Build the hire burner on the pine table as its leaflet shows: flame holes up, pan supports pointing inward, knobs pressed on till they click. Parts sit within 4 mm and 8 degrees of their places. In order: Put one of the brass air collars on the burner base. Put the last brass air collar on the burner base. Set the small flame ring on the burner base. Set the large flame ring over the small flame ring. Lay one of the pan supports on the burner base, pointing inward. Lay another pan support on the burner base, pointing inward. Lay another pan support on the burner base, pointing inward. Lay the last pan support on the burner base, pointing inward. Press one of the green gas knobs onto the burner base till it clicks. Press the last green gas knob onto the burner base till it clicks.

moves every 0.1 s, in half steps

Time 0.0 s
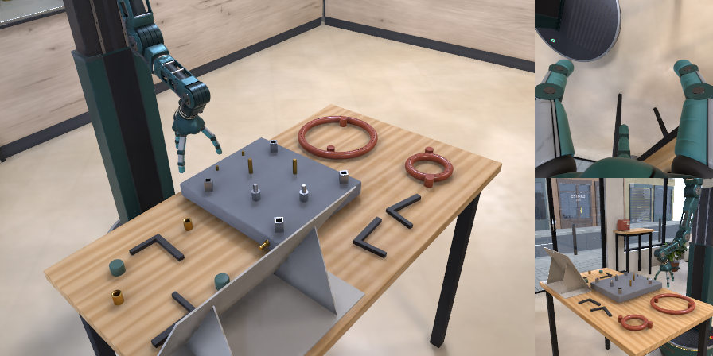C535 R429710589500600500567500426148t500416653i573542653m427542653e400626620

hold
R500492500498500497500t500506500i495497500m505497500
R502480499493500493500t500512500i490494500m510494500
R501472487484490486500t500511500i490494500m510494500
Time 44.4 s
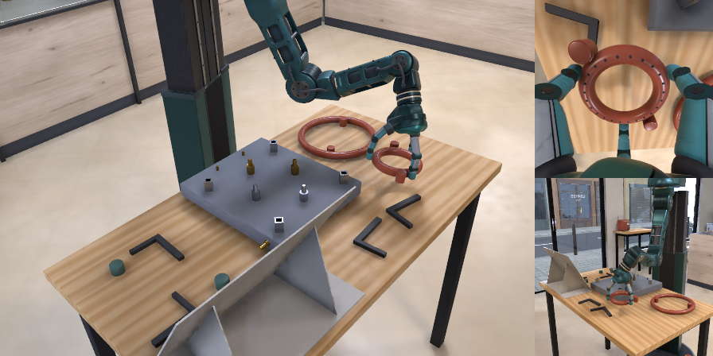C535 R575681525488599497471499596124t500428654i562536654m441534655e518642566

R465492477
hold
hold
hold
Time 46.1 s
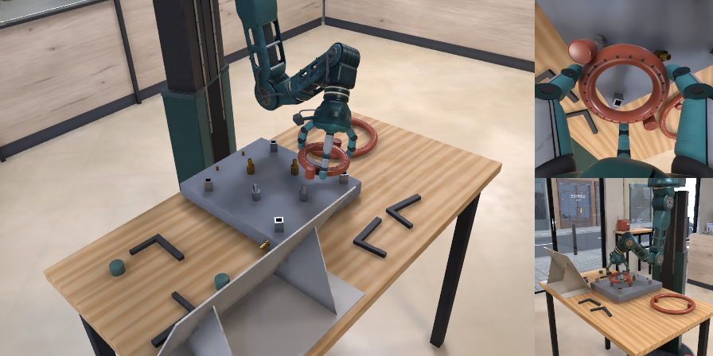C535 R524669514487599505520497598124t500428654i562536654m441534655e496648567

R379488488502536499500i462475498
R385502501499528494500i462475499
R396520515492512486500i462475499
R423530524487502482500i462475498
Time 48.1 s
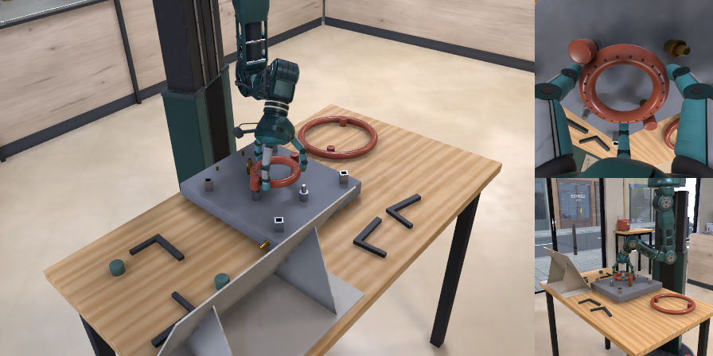C535 R496679516500600500537500593123t500428654i562536654m441534655e482648589

R500508500t501528501i462474498
R501508502t501528501i462474498
R499508503t501528501i463474498
R500504500t501528501i463474498
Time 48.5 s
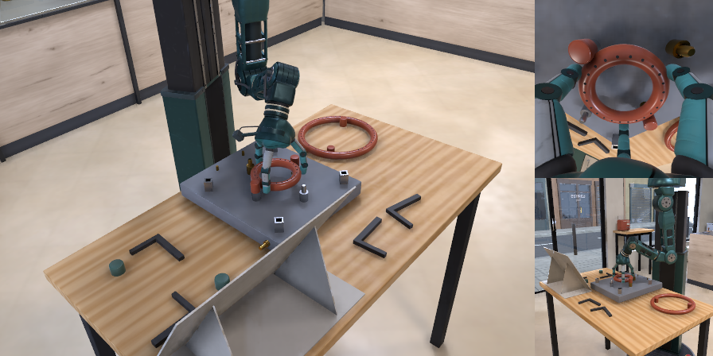C535 R496681516499600500536500593124t500428654i562536654m441534655e481648590

Rt501528501i463474498
Rt501528501i463474498
Rt501528501i463474498
R500502500t501519501i473481501m526485500
Rt500506501i492495502m507496501
R500500500t500499500i501500500m499500500
Rt500499500i501501500m499501500
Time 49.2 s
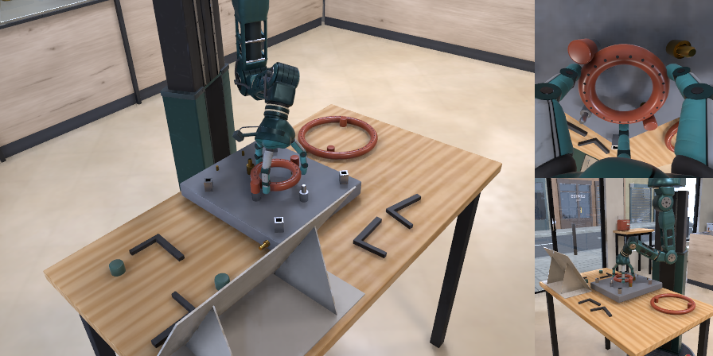C535 R496681516499600500537500593126t500427654i563536654m440534654e481648590

Rt500499500i501501500m499501500
R500498500t500498500i501501500m498501500
R500490500t500492499i505503500m494504500
R504472495504500502500t500489499i507504499m490506499
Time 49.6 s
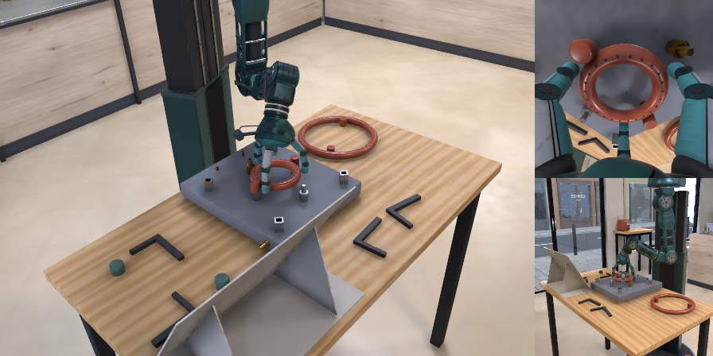C535 R496680516499600500537500593137t500421653i567539654m435537654e481648590

R521456489508504502500t500492499i506504499m491505499
R567454482510512494500i504502499m494503499
R613460481510520482500
R638468494507524470500t500501500m499501499
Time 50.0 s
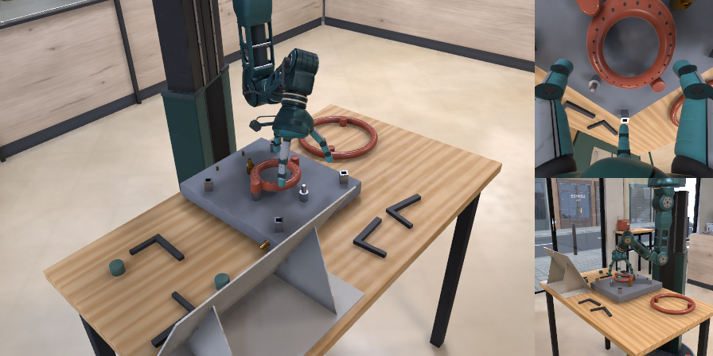C535 R513671513507600506545491589148t500415653i572542653m428542653e487649575

R645476509502526458500
R641484525501530452500
R634490537501536450500
R622494544505540447500
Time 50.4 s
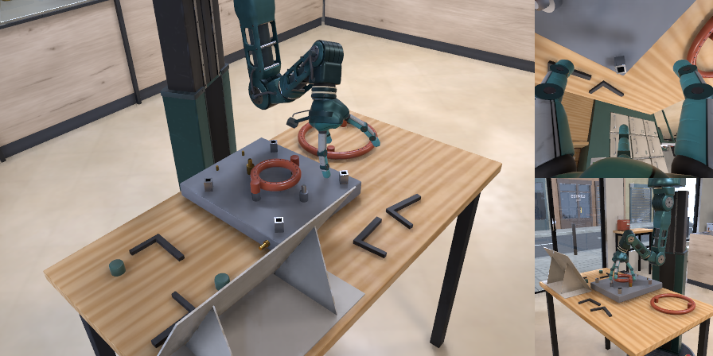C535 R542668519539592501559474577148t500416653i572542653m427542652e493648570

R609496550510542449500
R595498554516544454500
R580502556520546460500
R560508559524548464500
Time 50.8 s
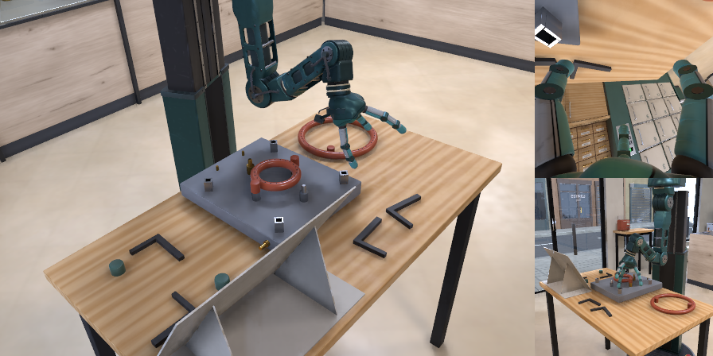C535 R561667530564576493567447552148t500416653i572542653m427542652e490649574

R545514561529550468500
R533518560532550473500
R523522559536550478500
R514524560538550481500
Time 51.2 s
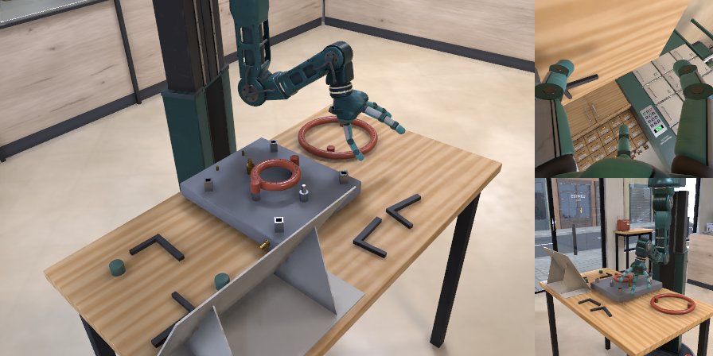C535 R568671542573566484568428512148t500416653i572542653m427542652e485649578

R509524560540550485500
R503524562541550491500
R499524562542550495500
R493522561542550500500
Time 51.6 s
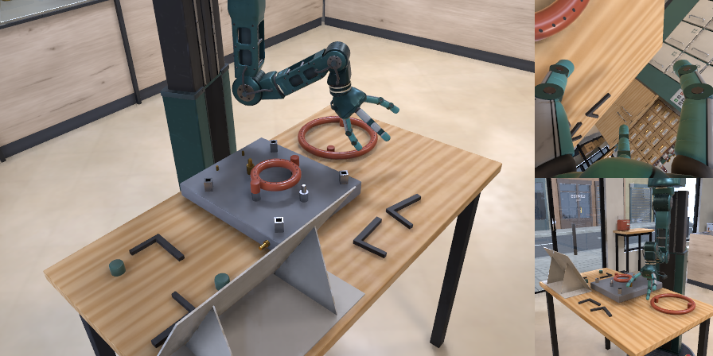C535 R568675555570568477560427467148t500416653i572542653m427542652e480649579

R489522561542550502500
R484520562542548507500
R478520563541548512500
R473518562541548517500
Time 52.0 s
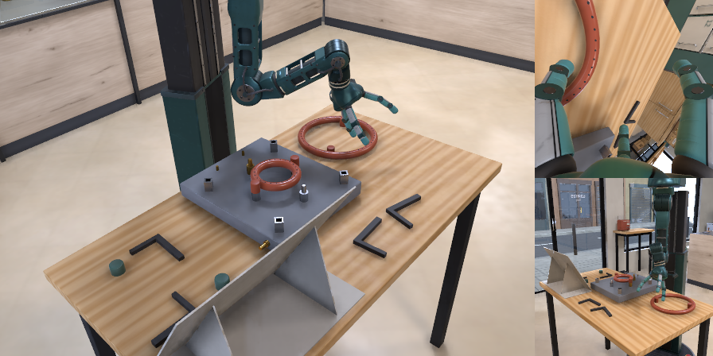C535 R564680568556579475545445429148t500416653i572542653m427542652e479649578

R470516561539548521500
R467514561538546523500
R465514562537546529500
R463516558536546532500
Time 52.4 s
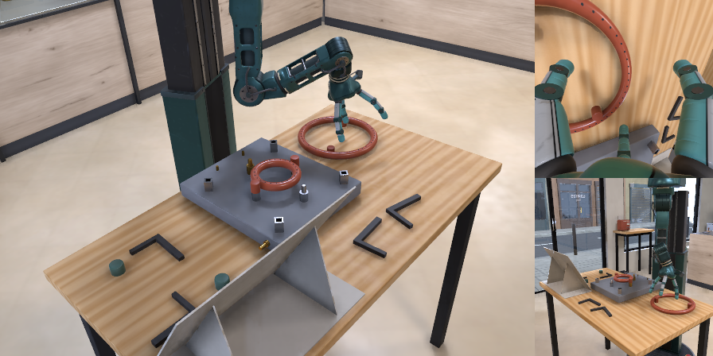C535 R556683581533593482524474407148t500416653i572542653m427542652e480649577

R462516557533546534500
R461520555531546535500
R464524551528542534500
R471536537521530527500
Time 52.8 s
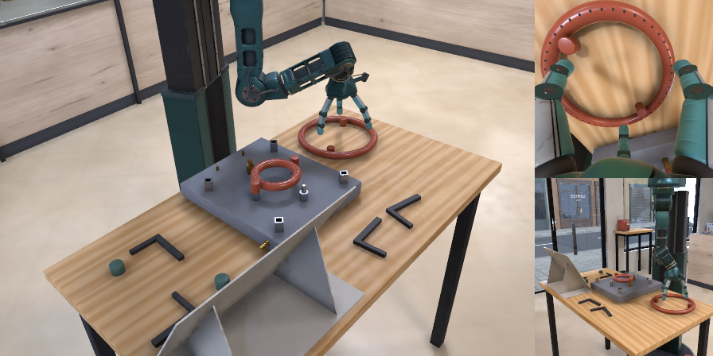C535 R548688592505600496497496400148t500416653i572542653m427542652e481649577

R483544522512518516500
R492548510505508508500
R497544502
R499538498
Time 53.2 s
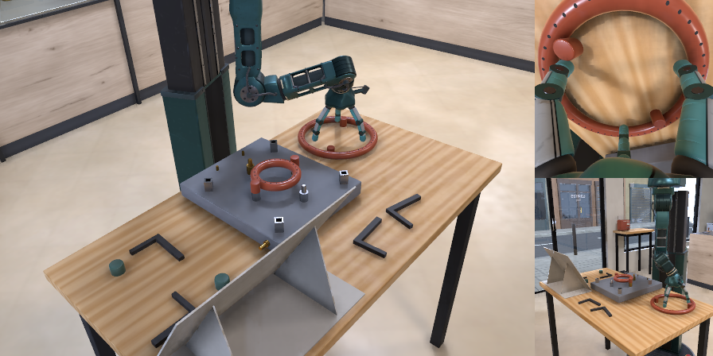C535 R546698594499600499492499400148t500416653i572542653m427542652e480649577

R499528498
R500520500
R500514500
R502512499
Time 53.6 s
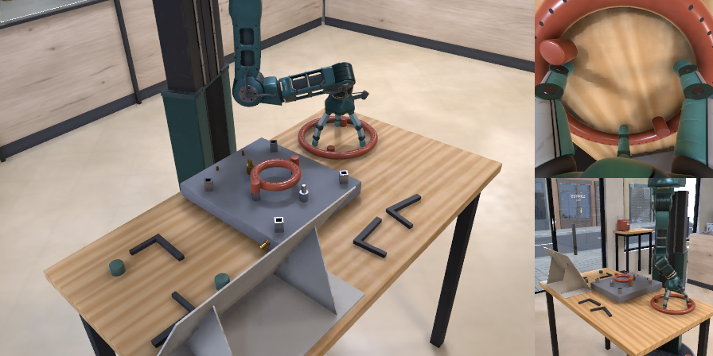C535 R546701594500600500492500400148t500416653i572542653m427542652e479649577

R500512500
Ri501500499
hold
hold
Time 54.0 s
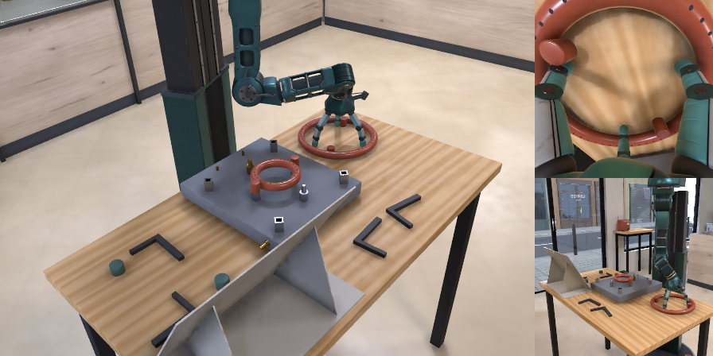C535 R546702594500600500492500400148t500416652i573542652m426542652e479649577

R500510500t500490495i508505496m493504496
Rt500477487i518510490m484509490
Rt500476484i517510489m483510489
Rt500479485i517510488m483510488
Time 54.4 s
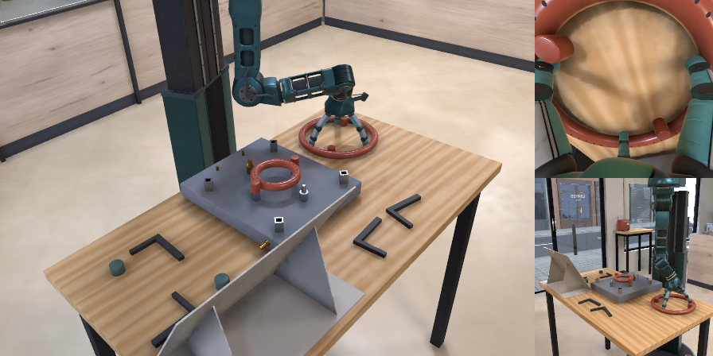C535 R546703594500600499492499400148t500403645i582548647m416548646e479649577

Rt500483487i516510487m485509488
Rt500484488
Rt500482487
Rt500480487
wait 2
R502478499
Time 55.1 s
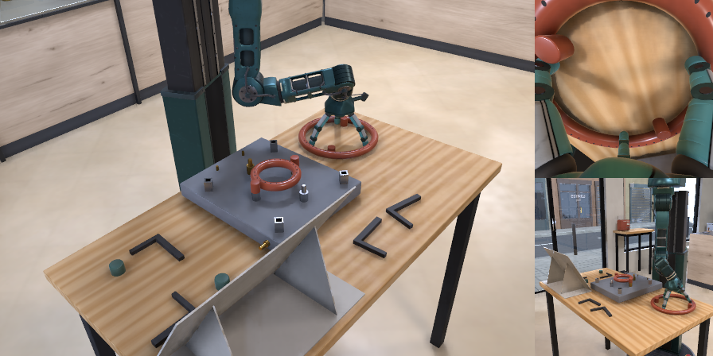C535 R546703594500600499492499400148t500402644i582548647m416548646e479649577

R500454493500504500500
R499432465500520500500
R496422434498536501500
R494430414497546502500
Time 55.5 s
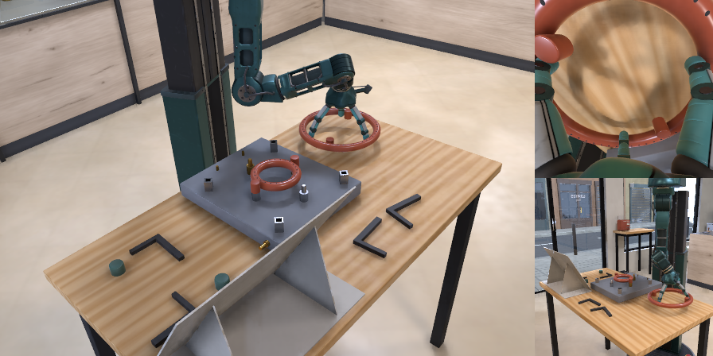C535 R546691587499600499479499402148t500402644i582547648m417548646e479649578

R494444412496548505500
R493458413494550506500
R492462415494550506500
R490466416494552506500
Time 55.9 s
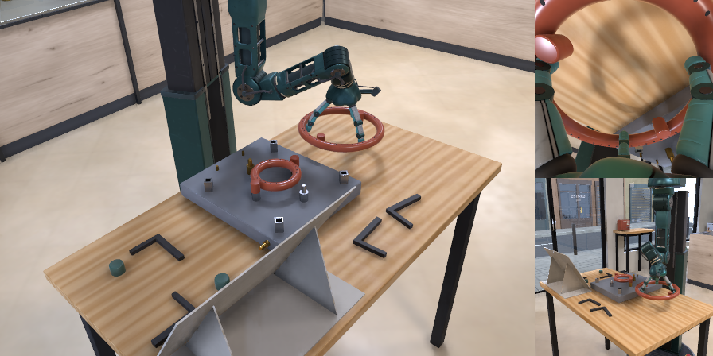C535 R544682569496600498446496416148t500402644i582547648m417548646e481649579

R489468418494550506500
R484472418494550506500
R481474420494550506500
R475478422496550505500
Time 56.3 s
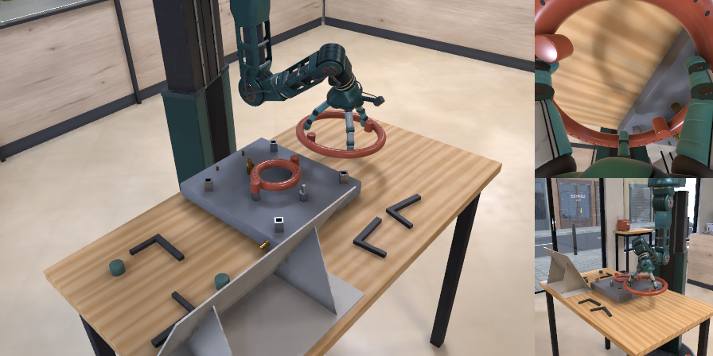C535 R541677552491600498420491441148t500402644i582547648m417548646e486649577

R470480422498550504500
R462482420498550501500
R453484416497552499500
R439486418497552499500
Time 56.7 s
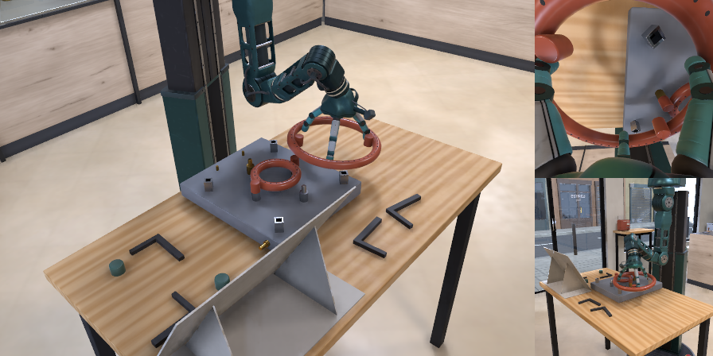C535 R534674536490599501404490473148t500402644i582547648m417548646e488649575

R429488420499550498500
R417488427499550498500
R409490434498550497500
R401490447498550497500
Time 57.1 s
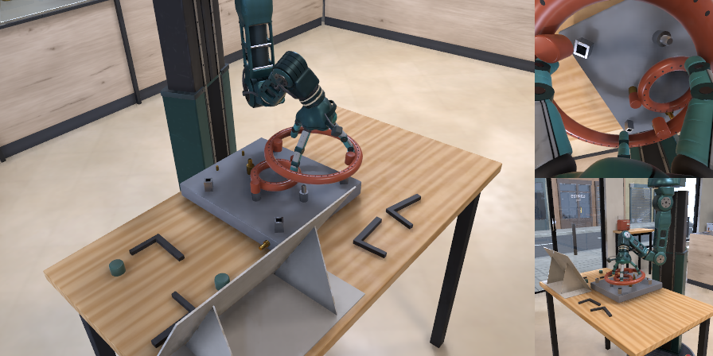C535 R518672521493600505401493510148t500402644i582547648m417548646e488649573

R397492460498550497500
R404502482495550496500
R418512501491546494500
R449518513491530496500
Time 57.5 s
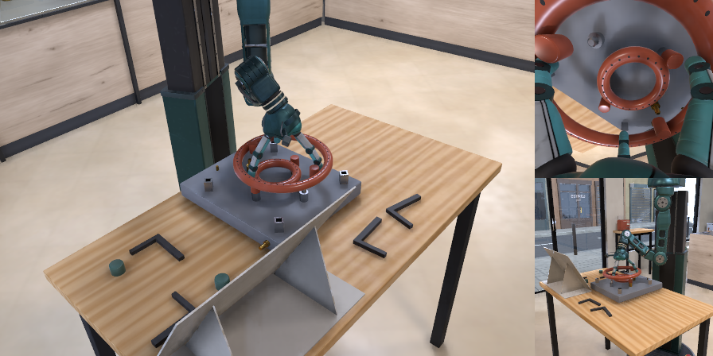C535 R498673515500600504410498544148t500402644i582547648m417548646e486649578

R480518513490514499500
R497512507
hold
R499498498
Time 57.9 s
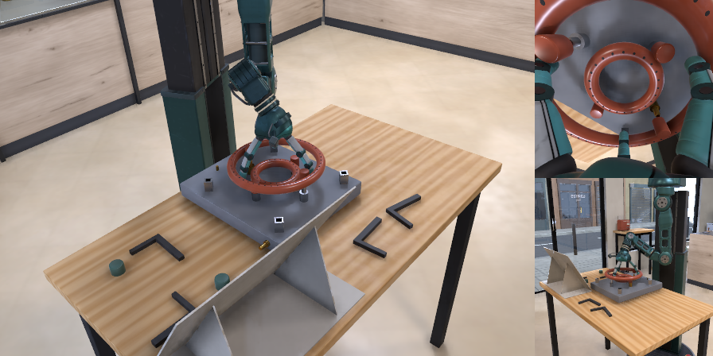C535 R496676517500600499413501549148t500402644i582547648m417548646e487649584

hold
hold
R498498501501500502500
R499500498
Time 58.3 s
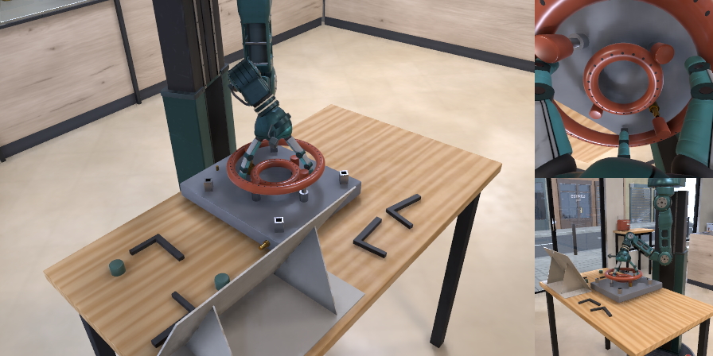C535 R496676517500600500413500549148t500402644i582547648m417548646e487649584

R499502498501500502500
R498504497
R499506498
R498506501
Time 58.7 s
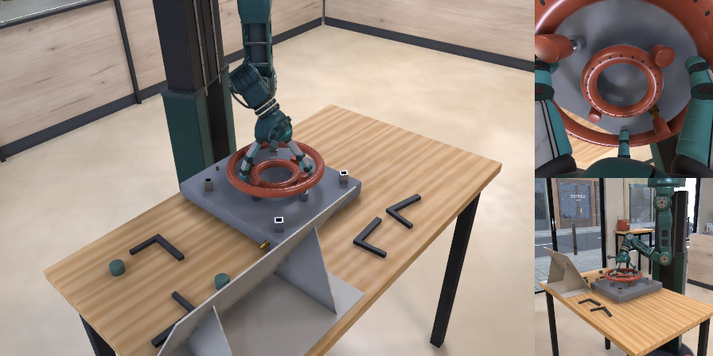C535 R495678516499600500413499549148t500402644i582547648m417548646e487649584

R499508503
R500508500
R500508500
R500508500
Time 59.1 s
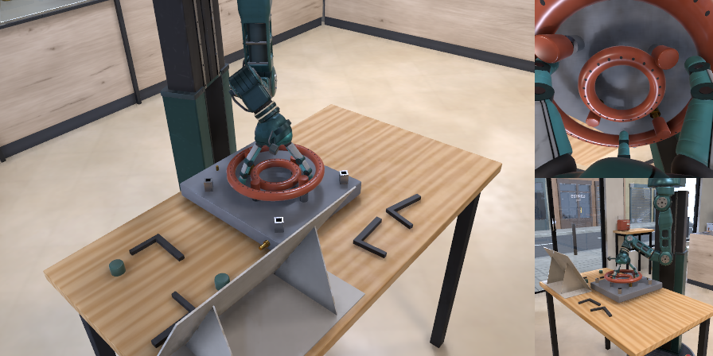C535 R495680516499600500413499549148t500402644i582547648m417548646e487649585

R500508500
R500508500
R501506502500500500500
R501508502
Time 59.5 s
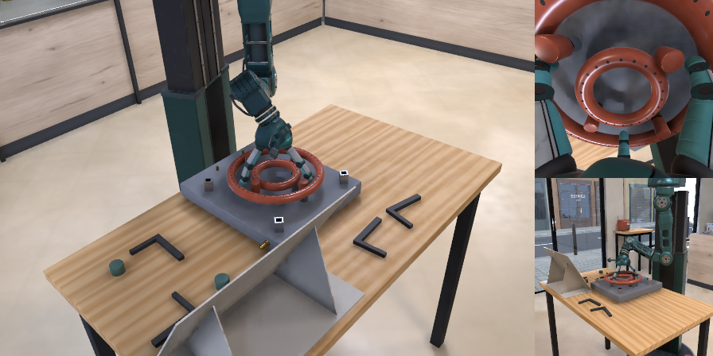C535 R495683516499600500413499549148t500402644i582547648m417548646e487649586

R500508500
R498504501
hold
hold
R500504500t500489493i511506492m489506492
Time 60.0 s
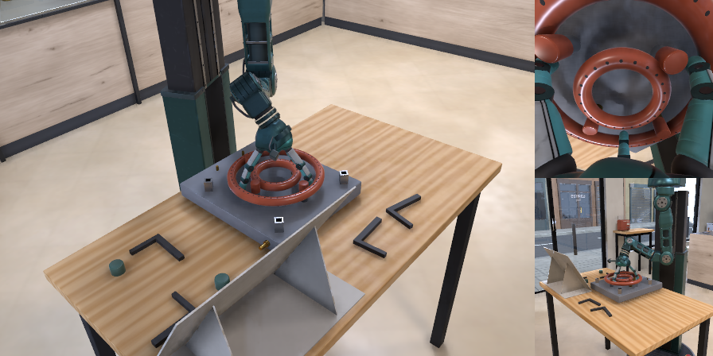C535 R495684516499600501413499549148t500402644i582547648m417548646e487648586

R500502500t500497498i503502498m497502498
Rt500499500i500500501m499500500
Rt500499500i501500500
R500500500t500499500
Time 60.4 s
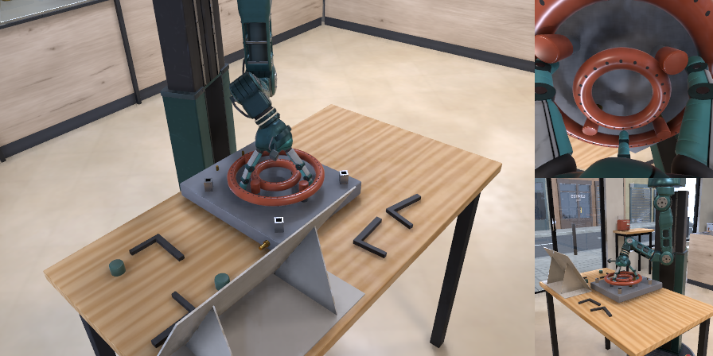C535 R495684516499600501413499549148t500402645i582547648m417548647e487648586

R500494500t500500499i500500499
R500482500m500500499
R500468500
R500452500
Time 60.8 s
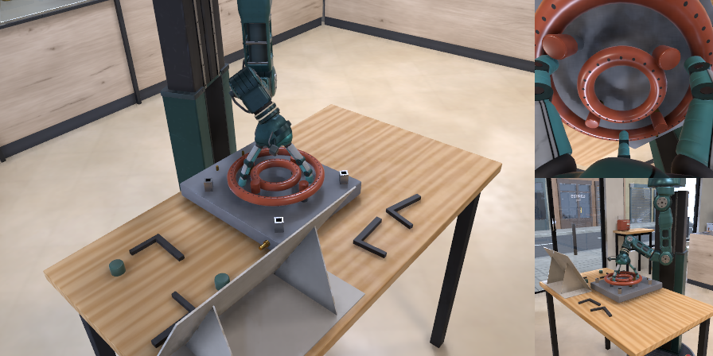C535 R495679516499600500413499549148t500402644i582547648m417548646e487649585

R500438500t500505504i497498502m503498502
R500436500t500509506i494497503m506497504
R500444500t500510507i493496504m507496505
R500466500t500508505i494497503m506496504
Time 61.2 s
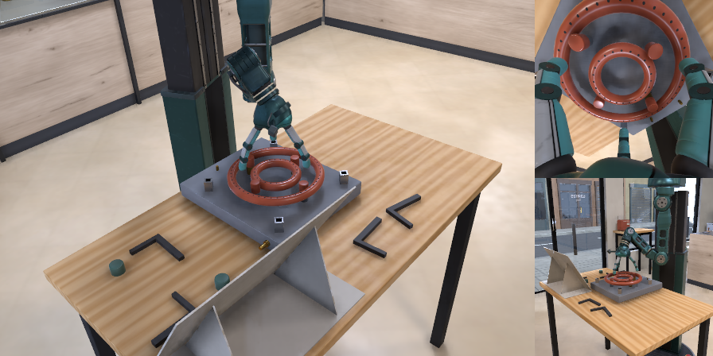C535 R495667516499600500413499549148t500411650i576544651m423545650e486649578

Rt500505503m505497503
hold
Rt500502501
R502500496t500504501i496498501m504498501
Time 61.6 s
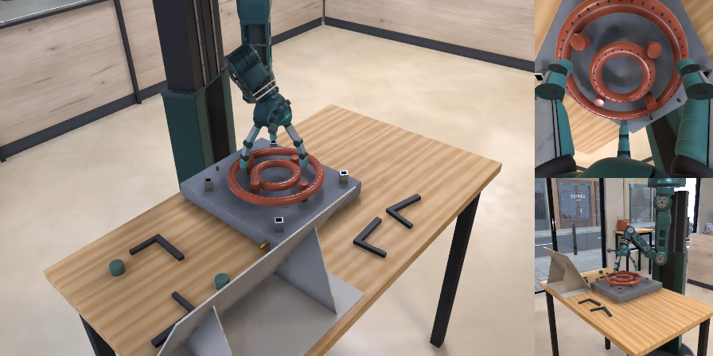C535 R495667516499600500413499549148t500415653i574543652m426543652e486649577

R518502479500500496500t500506500i494497501m505497500
R537504458499500491500
R563508430499502487500t500503499i496498500m504498500
R581510411499502484500t500501501i497498501m504498501
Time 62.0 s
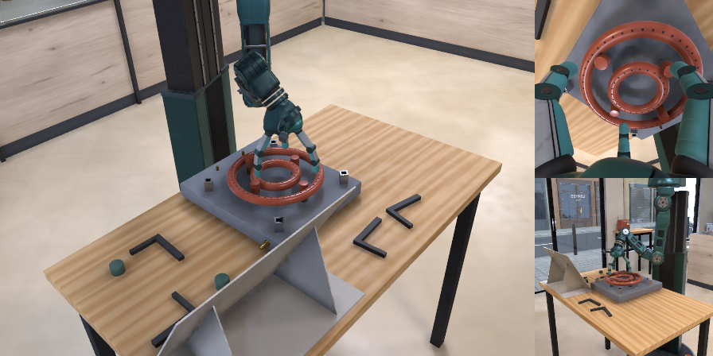C535 R503668508504600500413504550141t500421652i568539653m432539652e486649571

R594512406501504483500t500511503i484491504m516491504
R601516409500504486500t500501501i498499501m502499501
R605524418499508487500t500508501i488493502m512493502
R607532426497512488500t500496498i507504497m492504497
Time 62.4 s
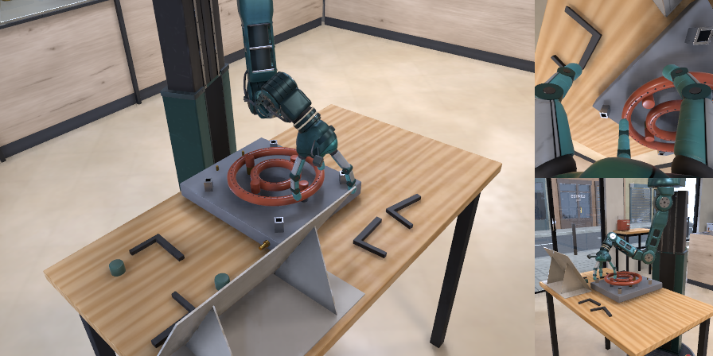C535 R526672488515599501417512554121t500428654i558534655m442534655e490646556

R611540436495516492500t500497498
R615546442491518496500
R616552451485518498500
R609556463479516501500
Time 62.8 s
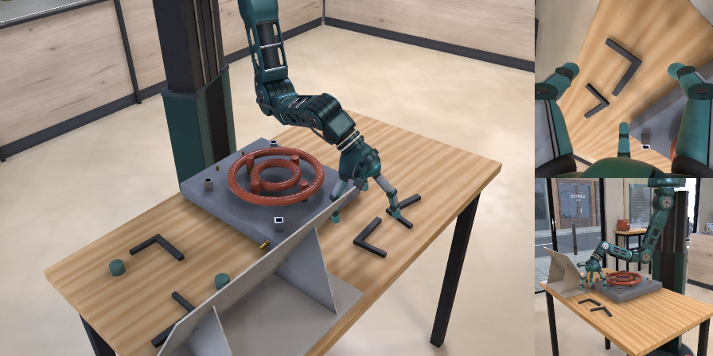C535 R547680478517598495423516562136t500423652i566538653m434538652e498644550

R572552479482510502500i501501500
R532542492
R506524499
hold
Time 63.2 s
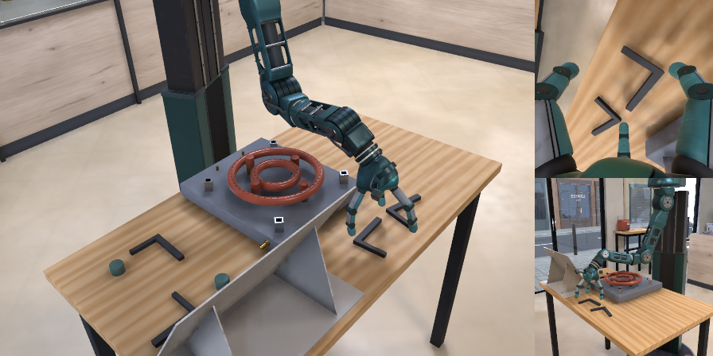C535 R557689475516598487425520564138t500423652i567539652m433539652e502643550

hold
hold
R506518499
R509534499
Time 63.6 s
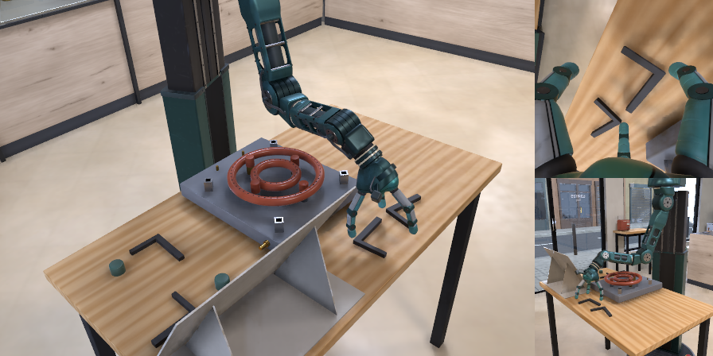C535 R557691475516598487425520563138t500423652i567539652m433539652e502643550

R507540500
R502536499
R500528500
R500516500
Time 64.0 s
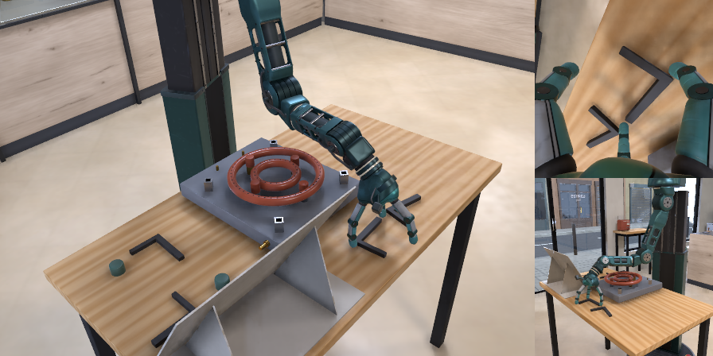C535 R558698475516598487425521563138t500423652i567539652m433539652e502643550

R500508500
hold
R500500500498500501500
hold
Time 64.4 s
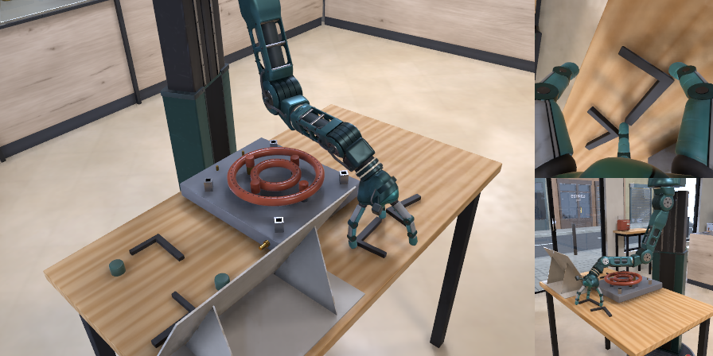C535 R558699475516598486425521563138t500423652i567539652m433539652e502643550

hold
Rt500507500i493496500m508496500
Rt500523504i481489504m519489504
Rt500528504i481489503m519489503
